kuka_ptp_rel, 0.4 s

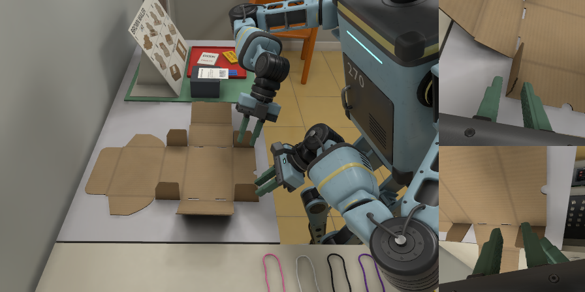R joints 97 28 -90 123 -128 73 17, 421 2 117, 36 35 -87, -93 19 -31, 26. L joints 83 44 -96 137 18 -85 86, 411 133 63, 64 -11 -76, -18 -98 -1, 26. Torso joints 454. Base. Camera 623 680 733, -13 -73 -67, -98 17 1

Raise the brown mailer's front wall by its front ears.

R: PTP_REL {A1 -0.51, A2 0.33, A3 -0.41, A4 0.30, A5 -0.76, A6 -0.24, A7 0.16}
L: PTP_REL {A1 -1.06, A2 -1.71, A3 -1.85, A4 -7.09, A5 -3.05, A6 5.47, A7 0.23}
